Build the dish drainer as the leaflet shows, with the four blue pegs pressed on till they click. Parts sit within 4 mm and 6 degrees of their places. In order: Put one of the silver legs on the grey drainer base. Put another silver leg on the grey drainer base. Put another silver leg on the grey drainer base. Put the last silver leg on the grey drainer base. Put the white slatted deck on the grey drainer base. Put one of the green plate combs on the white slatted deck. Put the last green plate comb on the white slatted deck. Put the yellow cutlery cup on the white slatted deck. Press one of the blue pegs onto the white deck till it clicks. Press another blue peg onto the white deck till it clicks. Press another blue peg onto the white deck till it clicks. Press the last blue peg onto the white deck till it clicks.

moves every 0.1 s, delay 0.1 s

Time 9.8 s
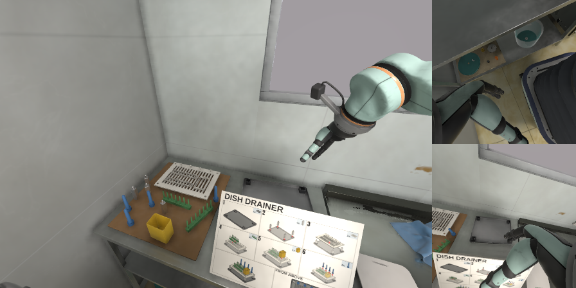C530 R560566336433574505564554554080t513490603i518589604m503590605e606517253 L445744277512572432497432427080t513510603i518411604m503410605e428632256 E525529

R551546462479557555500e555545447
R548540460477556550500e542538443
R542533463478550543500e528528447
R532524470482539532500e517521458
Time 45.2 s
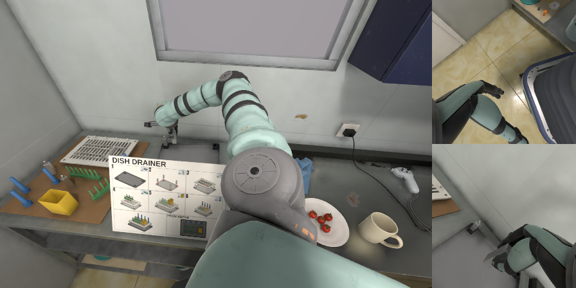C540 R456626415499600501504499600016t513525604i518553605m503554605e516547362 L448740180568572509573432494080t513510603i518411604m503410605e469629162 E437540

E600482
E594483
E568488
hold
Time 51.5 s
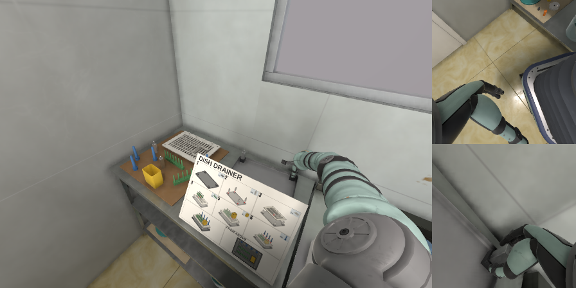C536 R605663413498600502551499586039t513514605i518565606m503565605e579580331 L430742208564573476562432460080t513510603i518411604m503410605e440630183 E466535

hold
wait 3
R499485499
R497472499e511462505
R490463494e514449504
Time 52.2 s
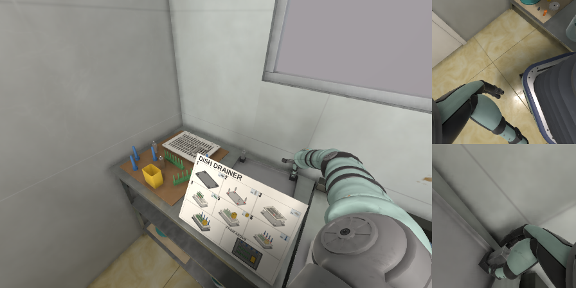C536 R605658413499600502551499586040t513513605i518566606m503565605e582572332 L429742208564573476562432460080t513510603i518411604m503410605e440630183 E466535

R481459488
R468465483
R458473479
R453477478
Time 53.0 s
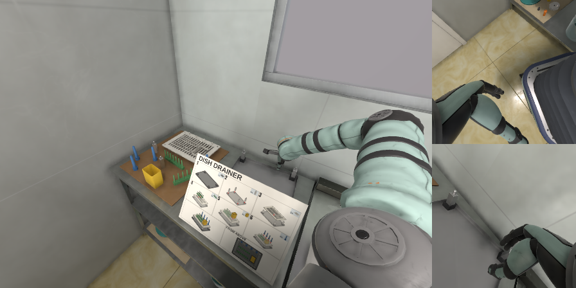C536 R571635398499600503551498586040t513513605i518566606m503565605e591545328 L430742208564573476562432460080t513510603i518411604m503410605e440630183 E466535

R453480479
R457482481
R464484484e492494505
R479490491
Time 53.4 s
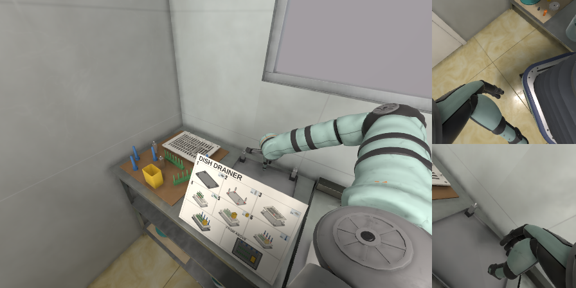C536 R555629391499600503551499586040t513513605i518566606m503565605e590543328 L430742209564573476562432460080t513510603i518411604m503410605e440630183 E466535

hold
R499498499
hold
hold
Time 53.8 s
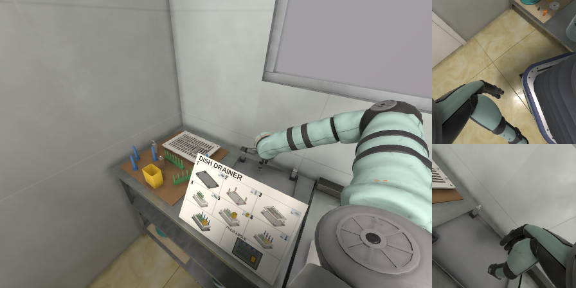C536 R552627390498600502551499586040t513513605i518566606m503565605e588542329 L430742208564573476562432460080t513510603i518411604m503410605e440630183 E466535

B504502499
B510506497
B517510494
R495499501 B524513492
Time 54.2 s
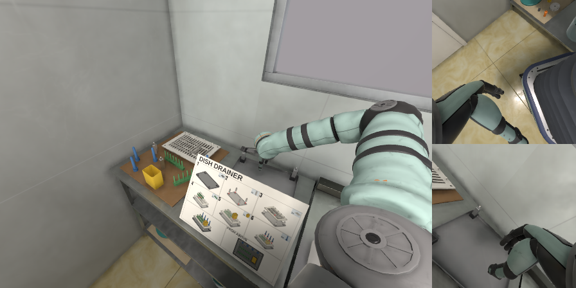C535 R551627390498600502551499586040t513513605i518566606m503565605e587542330 L429741209564573476562432460080t513510603i518411604m503410605e439630183 E466535

B530517490
B536521487
B542524485
B547526484
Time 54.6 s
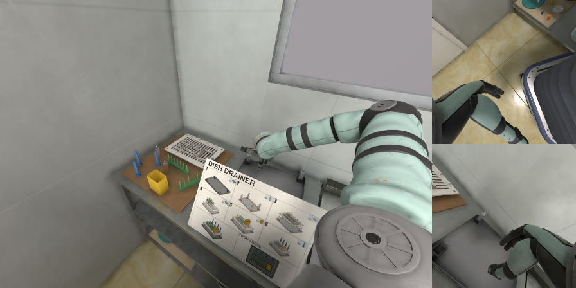C535 R551627390498600502551499586040t513513605i518566606m503565605e589542329 L429741209564573476562432460080t513510603i518411604m503410605e442630182 E466535

B551529483
B555531482
B558532481
B560533480
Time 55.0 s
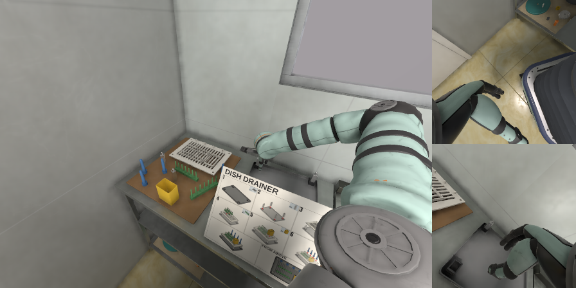C535 R552627390498600502551499586040t513513605i518566606m503565605e588542330 L429742209564573476562432460080t513510603i518411604m503410605e440630183 E466535

B561534480
B560534480
B559533480
B558532480
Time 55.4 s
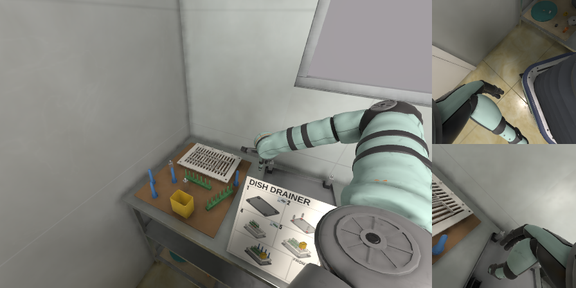C536 R552627390499600502551499586040t513513605i518566606m503565605e589542329 L430742208565572476562432460080t513510603i518411604m503410605e441630183 E466535

B556531481
B553530482
B549528484
B544525485
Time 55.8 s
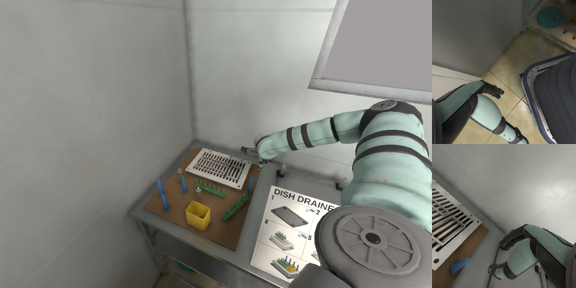C536 R552627389499600502551499586040t513513605i518566606m503565605e589542329 L430742208565572476561432461080t513510603i518411604m503410605e441630183 E466535

B539521487
B533518489
B526515491
B520512493
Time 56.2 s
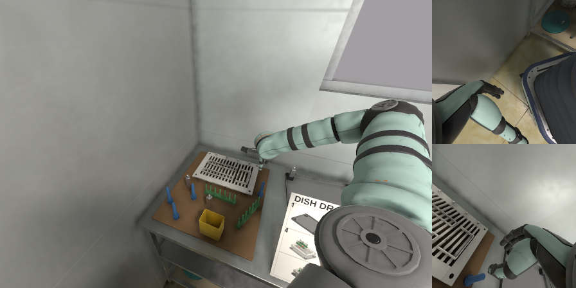C536 R552627389499600502551499586040t513513605i518566606m503565605e591542328 L431742208565572476561432460080t513510603i518411604m503410605e443630181 E466535

B513507496
B506503498
hold
hold
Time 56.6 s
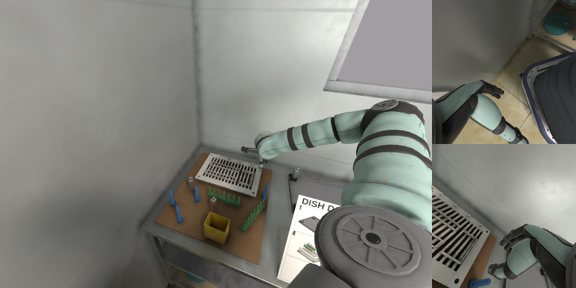C536 R552627389499600502551499586040t513513605i518566606m503565605e589541328 L430742208565572476562432460080t513510603i518411604m503410605e441630182 E466535

hold
hold
hold
hold
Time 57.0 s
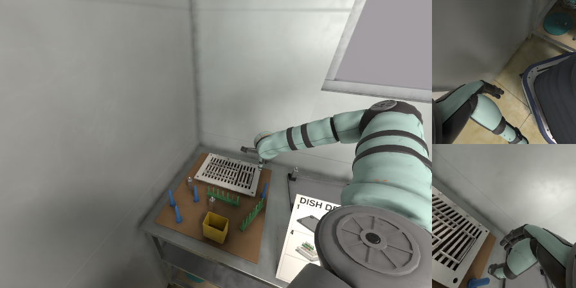C536 R552627390498600502551499586040t513513605i518566606m503565605e588542329 L430742209564573476562432460080t513510603i518411604m503410605e440630183 E466535

hold
hold
E499500
E485503
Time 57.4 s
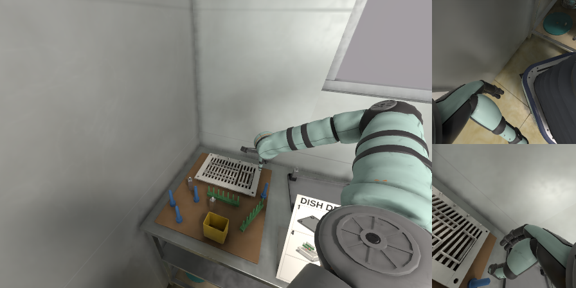C536 R552627390498600502551499586040t513513605i518566606m503565605e588542329 L430742208564573476562432460080t513510603i518411604m503410605e440630183 E466535

E458509
E430516
E415519
E421518
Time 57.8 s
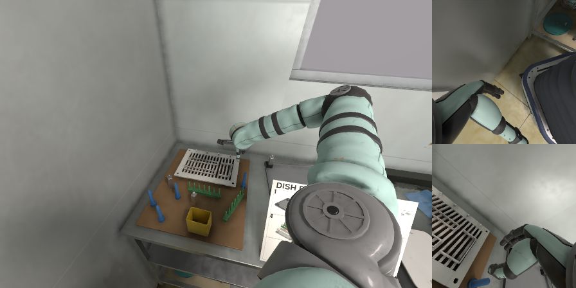C538 R512626398498600501528499596040t513513605i518566606m503565605e562541348 L437741193568572492569432477080t513510603i518411604m503410605e453629171 E452538

E448512
hold
hold
hold
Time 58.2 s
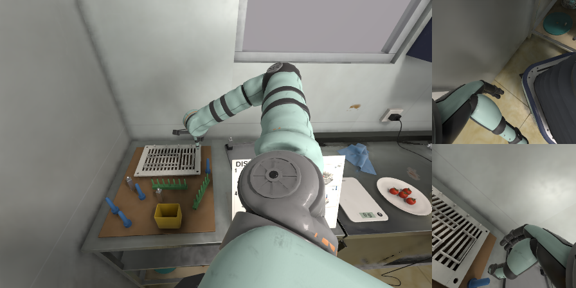C540 R482626398498600501511499599040t513513605i518566606m503565605e540540358 L445740183569573504572432489080t513510603i518411604m503410605e465629164 E441540

hold
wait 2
R493501491
R485503482500500498500
R477506474499501495500
